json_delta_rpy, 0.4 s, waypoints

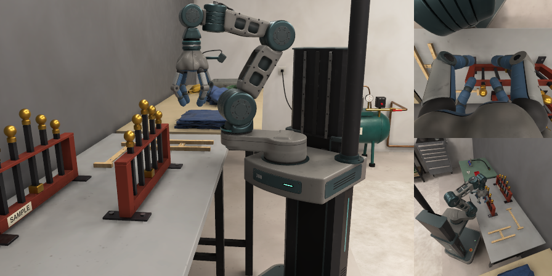R 254 -229 255, 1 -1 -100, 99 -13 1, 55, tips 0 -37 157, 37 0 157, 0 37 157, -37 0 158. Base. Camera 1070 697 452, -66 -70 -26, -72 69 -3

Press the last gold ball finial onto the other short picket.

{"done": true}
